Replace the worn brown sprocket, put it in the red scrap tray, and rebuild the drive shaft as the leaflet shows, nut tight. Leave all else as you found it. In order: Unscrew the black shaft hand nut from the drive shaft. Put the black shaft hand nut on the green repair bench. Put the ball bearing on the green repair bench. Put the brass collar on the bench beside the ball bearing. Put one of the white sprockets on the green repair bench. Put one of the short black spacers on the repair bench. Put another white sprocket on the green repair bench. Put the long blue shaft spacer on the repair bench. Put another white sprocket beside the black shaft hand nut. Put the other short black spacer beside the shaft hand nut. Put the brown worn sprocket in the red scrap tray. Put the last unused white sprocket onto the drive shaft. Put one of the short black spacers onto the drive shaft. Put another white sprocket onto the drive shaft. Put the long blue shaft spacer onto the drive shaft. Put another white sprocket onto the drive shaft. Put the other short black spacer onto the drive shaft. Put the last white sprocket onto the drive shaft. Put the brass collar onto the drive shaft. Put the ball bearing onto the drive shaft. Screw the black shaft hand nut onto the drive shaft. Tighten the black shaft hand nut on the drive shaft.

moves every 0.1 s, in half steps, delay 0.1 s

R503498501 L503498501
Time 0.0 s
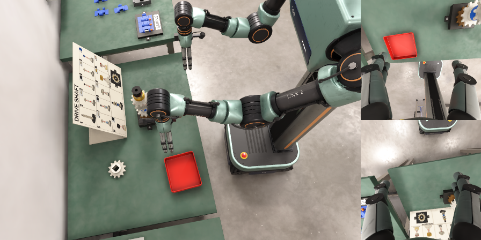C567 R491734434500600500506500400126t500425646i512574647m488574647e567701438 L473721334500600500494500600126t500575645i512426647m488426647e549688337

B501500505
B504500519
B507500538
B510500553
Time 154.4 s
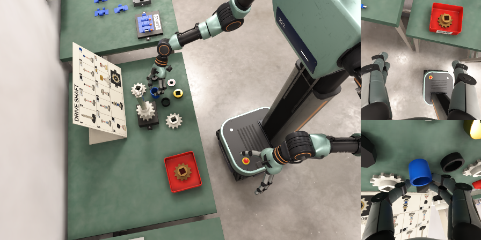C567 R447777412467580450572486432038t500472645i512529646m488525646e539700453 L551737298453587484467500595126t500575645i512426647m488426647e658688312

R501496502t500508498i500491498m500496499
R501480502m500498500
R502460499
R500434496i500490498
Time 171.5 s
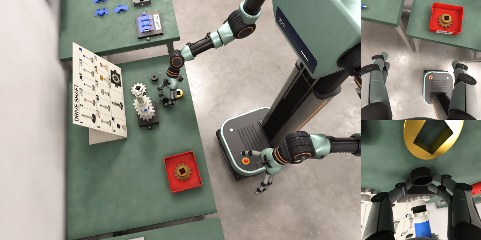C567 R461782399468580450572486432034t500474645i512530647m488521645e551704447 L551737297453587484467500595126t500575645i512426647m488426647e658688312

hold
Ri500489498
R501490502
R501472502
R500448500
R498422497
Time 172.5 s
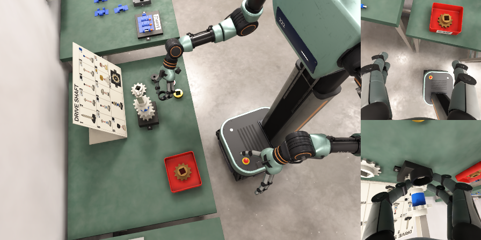C567 R459759397467580450572486432034t500474645i512530647m488520645e554705451 L551737298453587484467500595126t500575645i512426647m488426647e658688312

R476394482
R476392482498500501500
R476394482
R479396483500500500500
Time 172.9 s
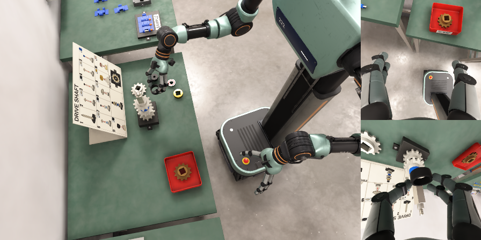C567 R454737394467580450572486431034t500474645i512530647m488520645e548703449 L551737297453587484467500595126t500575645i512426647m488426647e658688312

R474402479
R468416476
R460444468
R453470464
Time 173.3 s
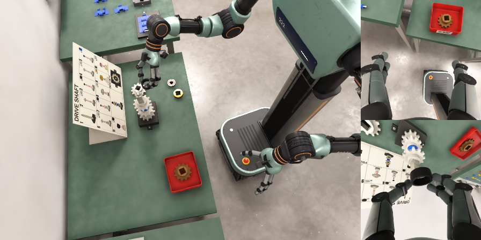C567 R447718389467580450572486431034t500474645i512530647m488520645e538700444 L551737297453587484467500595126t500575645i512426647m488426647e658688312

R457490466
R468500476
R483502485
hold
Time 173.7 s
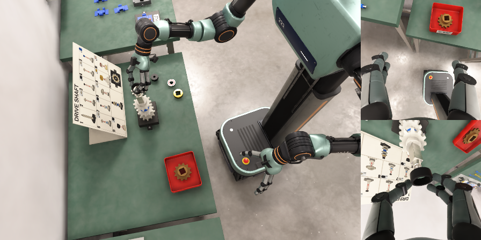C567 R439717382467580450572486432034t500474645i512530647m488520645e530696436 L551737297453587484467500595126t500575645i512426647m488426647e658688312

hold
hold
R501498502
R498502501499500498500
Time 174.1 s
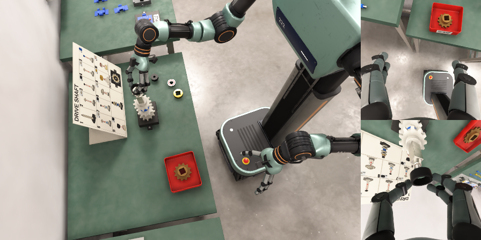C567 R439717382467580450572486431034t500474645i512530647m488520645e529696435 L551737298453587484467500595126t500575645i512426647m488426647e658688312

R495512503498500497500
R495522503497500495500
R499532503
R501534502
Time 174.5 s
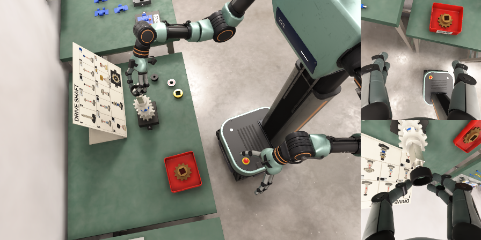C567 R438720382469580448571483432034t500474645i512530647m488520645e528695436 L551737297453587484467500595126t500575645i512426647m488426647e658688312

R504534502
R503524501
R503520501
R503526501t500506499
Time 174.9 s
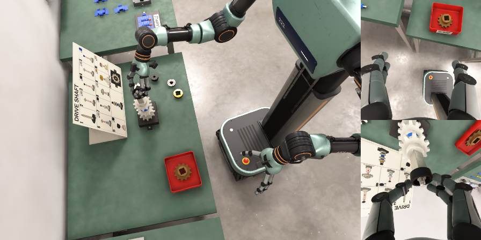C567 R438727382469580448571483432034t500474645i512530647m488520645e530696436 L551737297453587484467500595126t500575645i512426647m488426647e658688312

R501542502
R501552502
R503550501
R503542501
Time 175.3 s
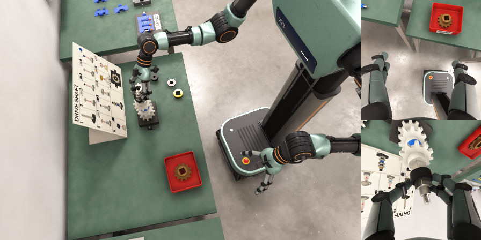C567 R438736382469580448571483432034t500474645i512529647m488520645e531697436 L551737298453587484467500595126t500575645i512426647m488426647e658688312

R500526500
R501512502
R503502501
hold
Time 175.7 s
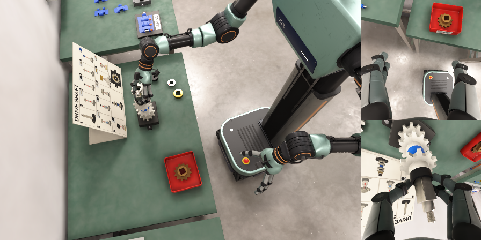C567 R438741382469580448571483432034t500474645i512529647m488520645e532697436 L551737298453587484467500595126t500575645i512426647m488426647e658688312

hold
R501498502t500504499i500494499
Rt500499500i500499500
R500496500t500498500i500502500m500502500
R503494501t500497500i500503500m500503500
R509490506t500496500i500504500m500505500
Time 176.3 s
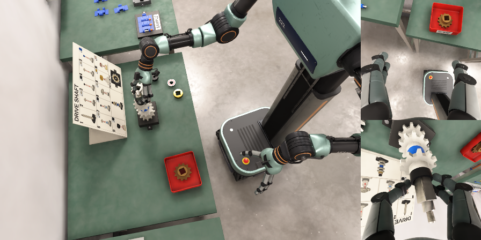C567 R438741382469580448571483432037t500472645i512531647m488520645e532697436 L551737297453587484467500595126t500575645i512426647m488426647e658688312

R514488515t500493500i500507500m500511501
R520484523i500504500m500511501
R524482530t500495500i500501499m500509501
R531478540i500499500m500506501
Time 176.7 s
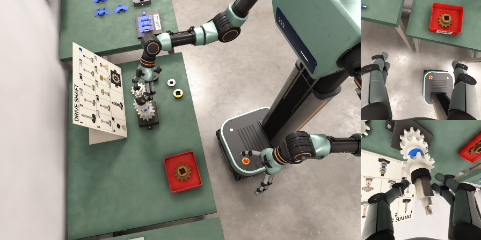C567 R441739385469580448571483432051t500466645i512536647m488530646e534698438 L551737297453587484467500595126t500575645i512426647m488426647e658688312

R534482549
R527496556500506500500
R513514556500512500500
R491540556501522502500
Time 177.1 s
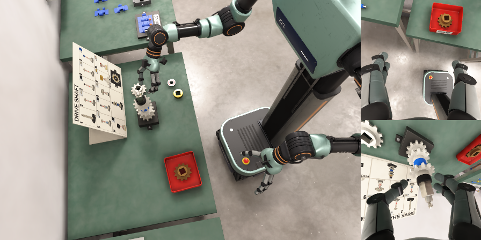C567 R446737395468580450569484430054t500464645i512535647m488535646e539700448 L551737298453587484467500595126t500575645i512426647m488426647e658688312

R473562553501528502500
R463578557501532502500
R461580558501534502500
R461580558501534502500
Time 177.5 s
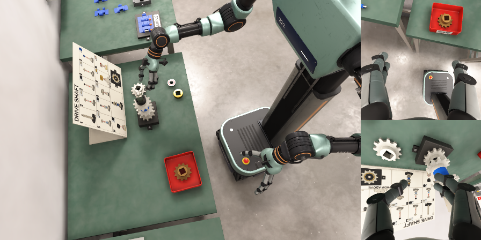C567 R440751407458580457554484417054t500464645i512535647m488535646e541701453 L551737297453587484467500595126t500575645i512426647m488426647e658688312

R462576556502534503500
R468566549504530502500
R474556541503524501500
R480538527501518502500
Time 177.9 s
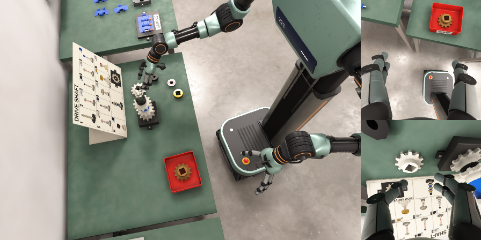C567 R432766418449580469534486407054t500464645i512535647m488535646e538699452 L551737298453587484467500595126t500575645i512426647m488426647e658688312

R487526520501512502500
R495512510501506502500
hold
hold
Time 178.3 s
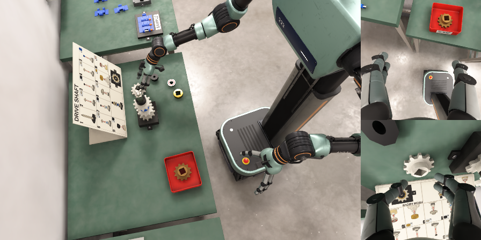C567 R429771422446580473527486405054t500464645i512535647m488535646e535698450 L551737298453587484467500595126t500575645i512426647m488426647e658688312

hold
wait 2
R492512495500502500500
R483528492t500504500i500496500m500496500
R479534490t500511500i500489500m500489500
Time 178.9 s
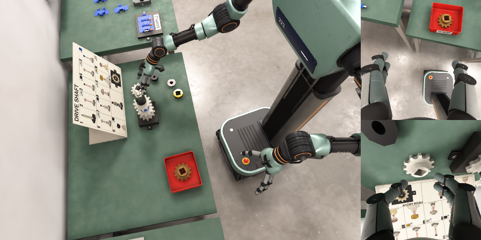C567 R429772422446580473527487405054t500464645i512535647m488535646e534698449 L551737298453587484467500595126t500575645i512426647m488426647e658688312

R480530491500502500500t500503500i500497500m500497500
R488522496t500502500i500497500m500498500
R497516499t500501500i500499500m500499500
R504508502t500505499i500495499m500496499
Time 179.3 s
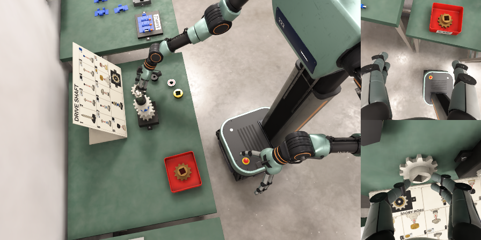C567 R424779420446580474526486404043t500469645i512530647m488529647e525693444 L551737297453587484467500595126t500575645i512426647m488426647e658688312

Rt500509499i500493499m500493499
Rt500508498i500492498
Rt500508498i500491498m500495499
Rt500508498i500489498m500496499
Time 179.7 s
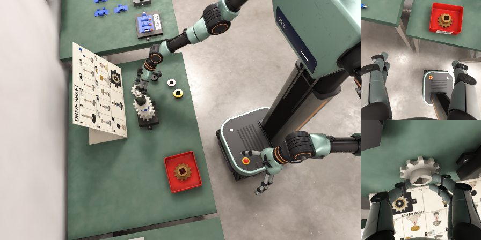C567 R424780420446580474526486404038t500472645i512530647m488524646e524692443 L551737298453587484467500595126t500575645i512426647m488426647e658688312

hold
R502496499
R502482499
R502462499
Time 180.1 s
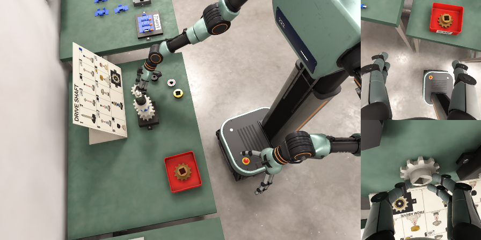C567 R424780420446580474526486404035t500472645i512529647m488520645e524693443 L551737298453587484467500595126t500575645i512426647m488426647e658688312

R503436498
R505416492500498500500
R506402484500490500500
R509398477500482500500
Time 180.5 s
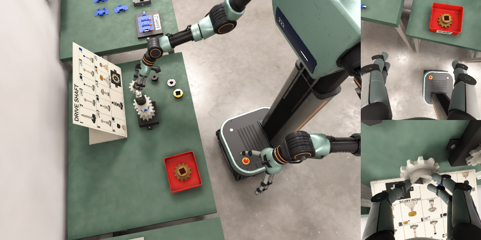C567 R425766418446580474527487405035t500473645i512530647m488520645e531697447 L551737298453587484467500595126t500575645i512426647m488426647e658688312

R513396468498478501500
R513402465498478501500
R514400462500478500500
R512400464500478500500
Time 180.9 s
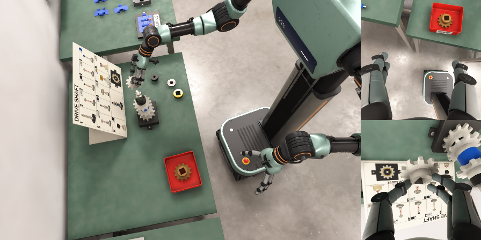C567 R427745412450580466541487410035t500473645i512530647m488520645e534698451 L551737298453587484467500595126t500575645i512426647m488426647e658688312

R512398464499478498500
R514398462499478498500
R516406461500478500500
R517414453498478501500
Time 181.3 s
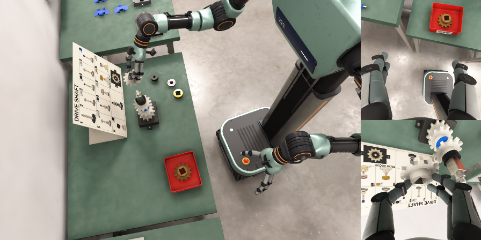C567 R430725404457580459554487417035t500473645i512530647m488520645e531696451 L551737298453587484467500595126t500575645i512426647m488426647e658688312

R522440443498478501500
R526466433500480500500
R527486428500482500500
R525500436499484498500
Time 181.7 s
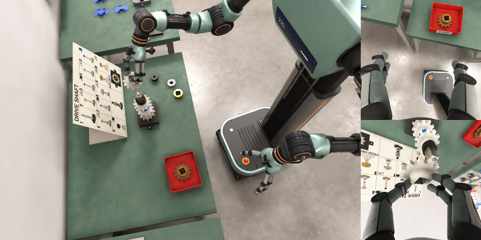C567 R435714391463580453566487426035t500473645i512530647m488520645e527695444 L551737298453587484467500595126t500575645i512426647m488426647e658688312

R519504452499488498500
R512502471500494500500
R507500486
R505500497500498500500
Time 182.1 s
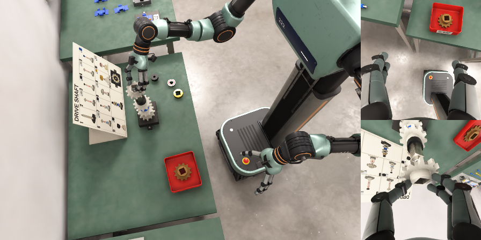C567 R438715382467580450571486431035t500473645i512529647m488520645e528695436 L551737297453587484467500595126t500575645i512426647m488426647e658688312

hold
hold
R502502506494500502500
R501510509492500503500
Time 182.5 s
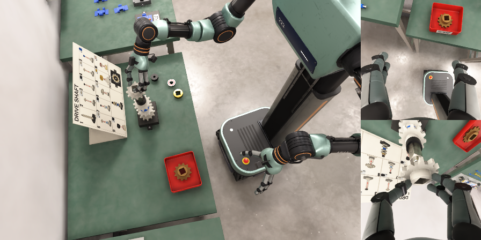C567 R439715382467580449572486432035t500473645i512529647m488520645e529695435 L551737298453587484467500595126t500575645i512426647m488426647e658688312

R501518509494500502500
R502522506497500502500
R504532502
R503534501
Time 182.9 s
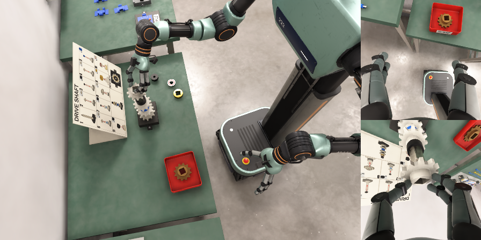C567 R438720383466577446572484432035t500473645i512529647m488520645e530696438 L551737298453587484467500595126t500575645i512426647m488426647e658688312

R502526499
R503522501
R503522501
R503526501
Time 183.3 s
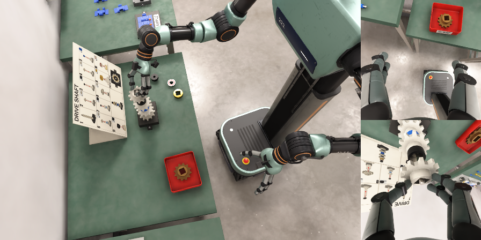C567 R438726383466577446572484432035t500473645i512529647m488520645e532697438 L551737297453587484467500595126t500575645i512426647m488426647e658688312

R501534502
R501538502
R501528502
R501516502
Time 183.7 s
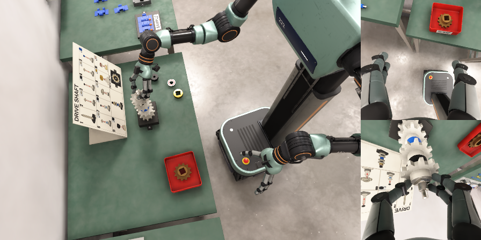C567 R439733383466577446572484432035t500473645i512529647m488520645e533698438 L551737298453587484467500595126t500575645i512426647m488426647e658688312

R501506502t500508498i500488497m500499500
hold
hold
hold
